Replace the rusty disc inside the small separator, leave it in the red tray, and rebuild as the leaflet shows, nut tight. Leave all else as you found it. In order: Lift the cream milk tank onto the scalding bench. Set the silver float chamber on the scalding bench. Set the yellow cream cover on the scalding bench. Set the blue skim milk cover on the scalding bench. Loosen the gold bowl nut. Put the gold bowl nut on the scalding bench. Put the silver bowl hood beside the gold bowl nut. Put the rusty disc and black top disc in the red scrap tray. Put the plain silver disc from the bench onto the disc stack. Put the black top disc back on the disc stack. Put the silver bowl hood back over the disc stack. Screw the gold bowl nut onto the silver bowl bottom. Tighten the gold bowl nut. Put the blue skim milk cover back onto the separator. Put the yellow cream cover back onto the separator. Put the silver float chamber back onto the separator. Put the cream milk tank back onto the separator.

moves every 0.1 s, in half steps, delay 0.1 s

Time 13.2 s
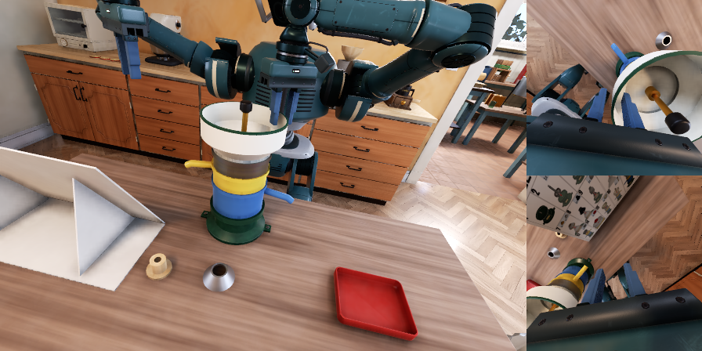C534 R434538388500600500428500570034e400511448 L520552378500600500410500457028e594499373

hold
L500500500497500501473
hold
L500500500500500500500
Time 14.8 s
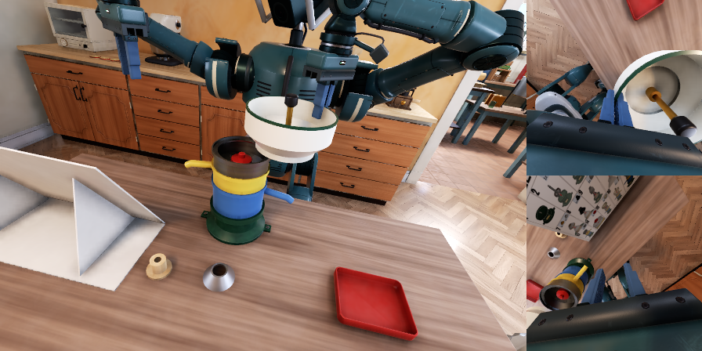C534 R434538387500600500428500570034e400511448 L546546378500600500426500433004e620499383

L597542501497470501500e594548540
L588560500499472502500e584556541
L582568498499474502500e577562543
L580570500499476502500e571566549
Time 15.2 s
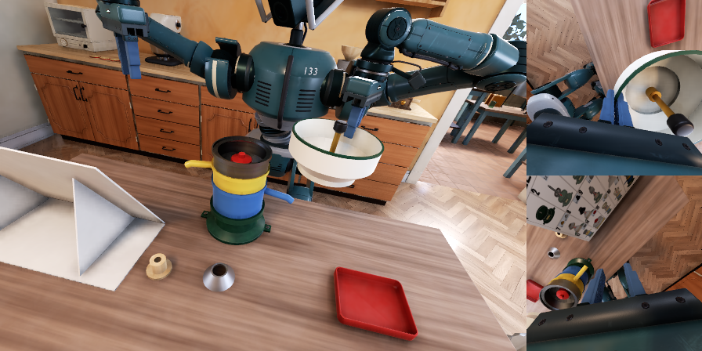C534 R434538388500600500428500570034e399511448 L566558378500600500442500419004e639511391

L580570500497476501500e569572555
L580570500497476501500e562572562
L580572500500476500500
L580570500500476500500
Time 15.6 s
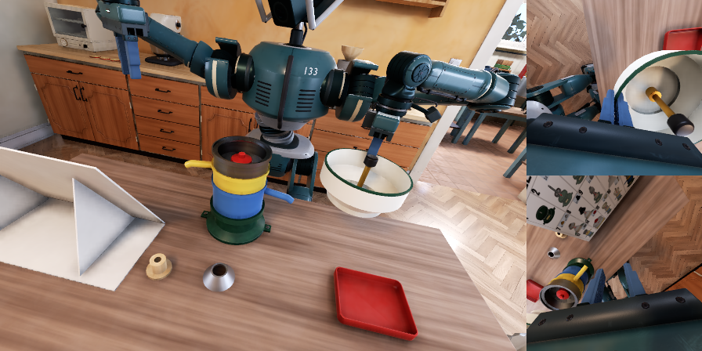C534 R434538388500600500428500570034e399511448 L583573378500600501457501410004e653526404

L580570500497476501500
L579570498497476501500
L580572500497476501500
L580570497497476501500
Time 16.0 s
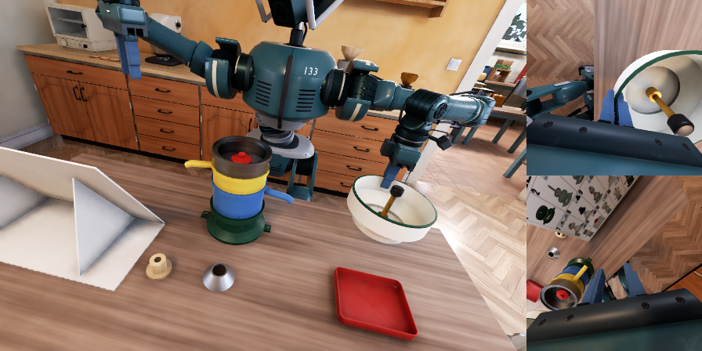C534 R434538388500600500428500570034e399511448 L600589378499600501475501403004e660540422

L579570498497474501500e508546583
L570560500498478499500e502534564
L554544499498484499500e500522546
L533526498497490501500e498510528
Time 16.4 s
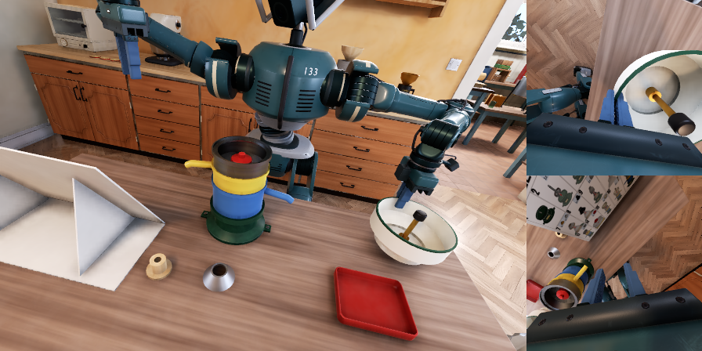C534 R434538388500600500428500570034e400511448 L615603378500600501490501400004e661547436

L513510499e499508516
hold
L501496498497500498500
hold
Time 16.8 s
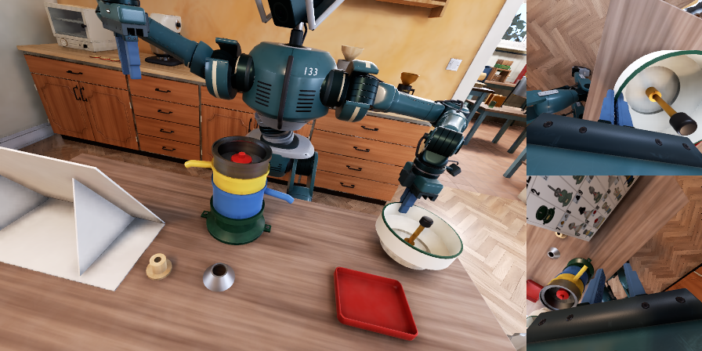C534 R434538388500600500428500570034e400511448 L617604378500600501492501400004e661548437

hold
L496508499
L496516499494500501500
L498518499
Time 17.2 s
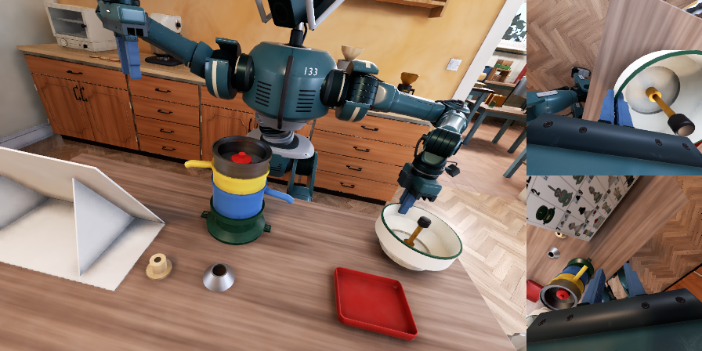C534 R434538387500600500428500570034e400511448 L616606378500600500492500400004e661548437

L500516500497500501500
L498510499
L498506499500500500524
hold
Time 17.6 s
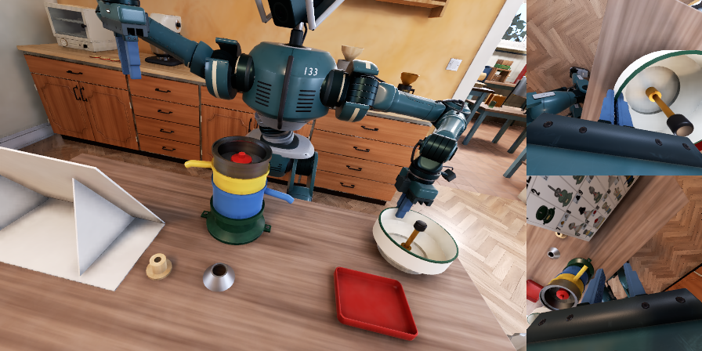C534 R434538388500600500428500570034e400511448 L616609378500600500492500400009e661547437

hold
hold
hold
hold
L500498500
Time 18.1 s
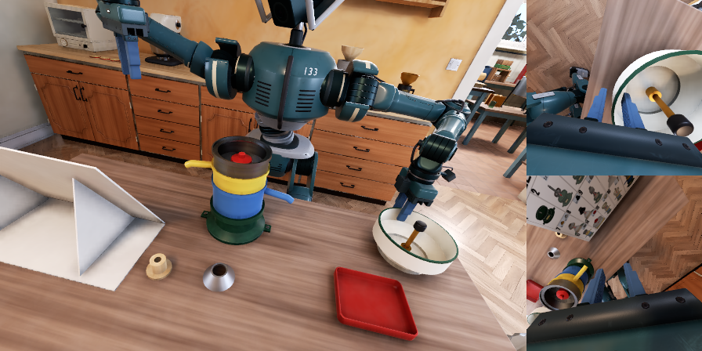C534 R434538388500600500428500570034e400511448 L616609378500600500492500400028e661548437

L500490500
L500478500
L500462500
L496446499500502500503
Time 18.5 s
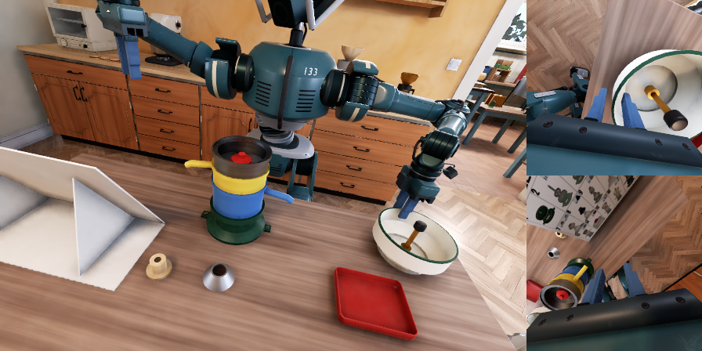C534 R434538388500600500428500570034e400511448 L616604378500600500492500400028e661548437

L471432500500508500500
L442428499500516500500
L417438497501524498500
L403452496501530498500
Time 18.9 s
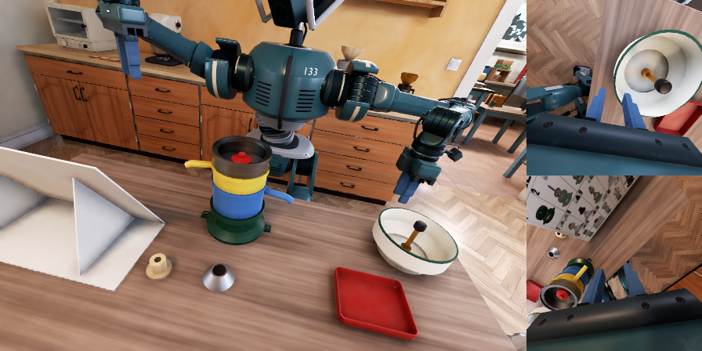C534 R434538388500600500428500570034e400511448 L605590377500600499481499402031e661543427

L397460497500530500500
L395460498502530501500e463430392
L396462499502530501500e451426396
L397462497500530500500e437426401
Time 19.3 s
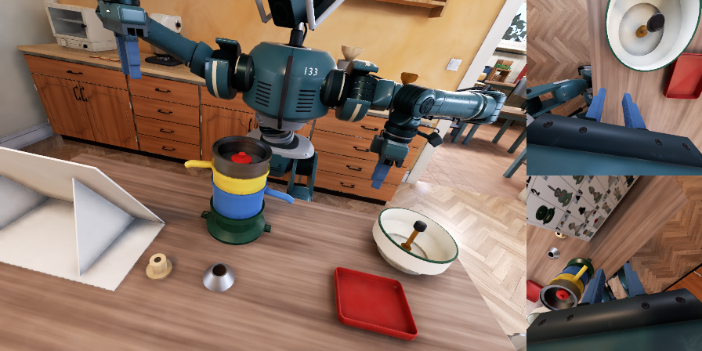C534 R434538388500600500428500570034e400511448 L583581377501600500460500408031e653529404

L395462498501530503500e425432407
L394462495501530503500e417436416
L394462495501530503500e408442425
L394462495501530503500e403448436
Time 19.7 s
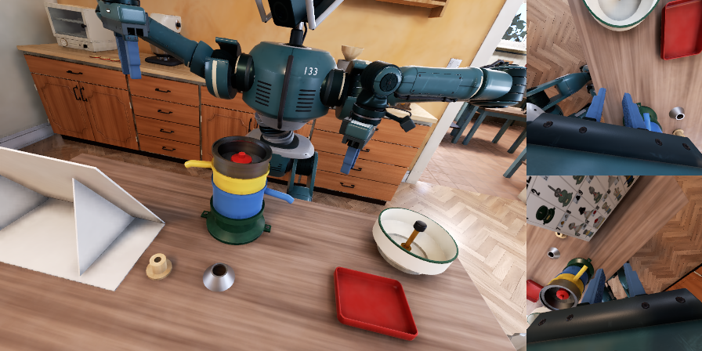C534 R434538388500600500428500570034e400511448 L561573376501600500440500420031e635514385

L394460495499530502500
L396460496499530502500
L395462498502532501500
L396464496502532501500
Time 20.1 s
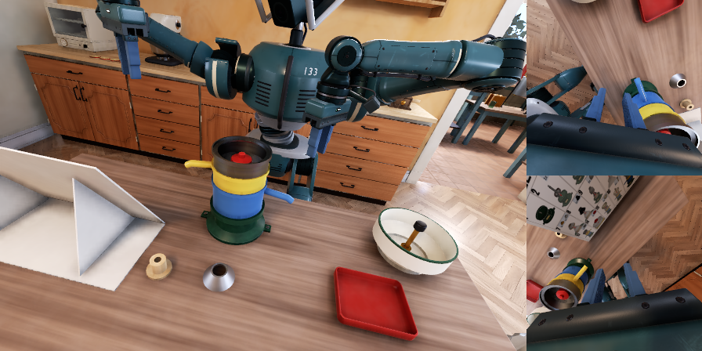C534 R434538388500600500428500570034e400511448 L539565375501600500423500436031e613506374

L396472496499530502500e398478476
L397480497499530502500e400482482
L416490498499524502500e420492489
L441498498501518503500
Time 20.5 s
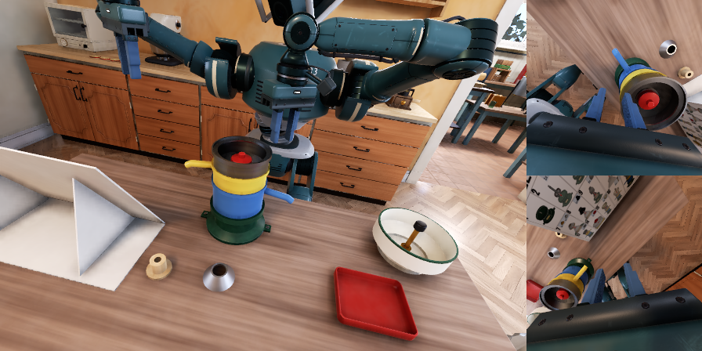C534 R434538388500600500428500570034e400511448 L518560375501600500412500453031e592503370

L471500497
L491500499500502500500
hold
hold
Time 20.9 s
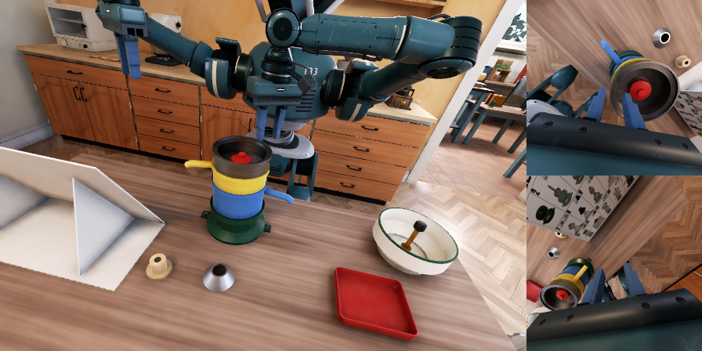C534 R434538388500600500428500570034e400511448 L514560375500600500410500457031e588503370

L501524498
L502546501
L502550501498500499500
L500538500
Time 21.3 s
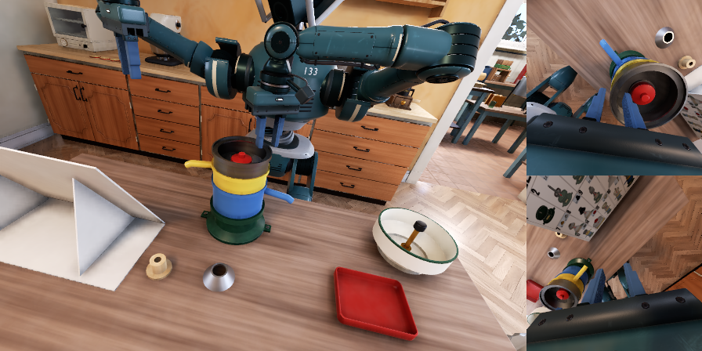C534 R434538388500600500428500570034e400511448 L514567375500600500410500457031e588506368

L500522500
hold
L500500500
L500500500500500500469
hold
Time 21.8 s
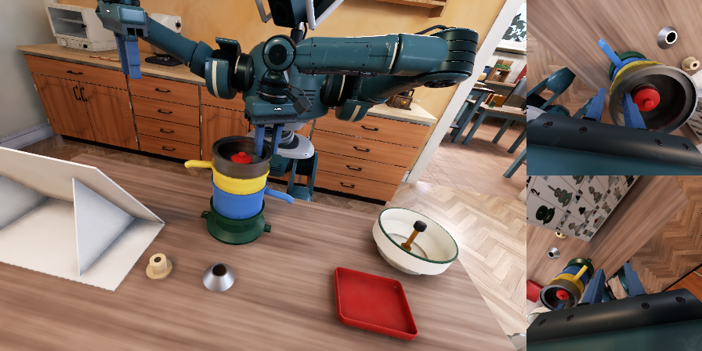C534 R434538388500600500428500570034e400511448 L514570375501600499410500457030e587507367

hold
hold
hold
hold
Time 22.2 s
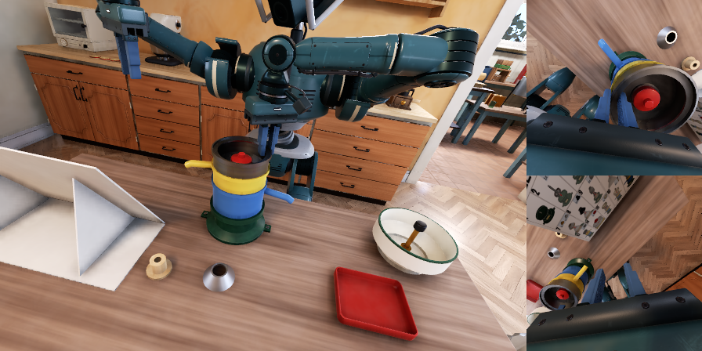C534 R434538388500600500428500570034e400511448 L514570375501600499410500457014e587507367

R503502499
R512508496500508500500
R526518491500516500500
R540528484500526500500
R552538480500532500500 L500498500
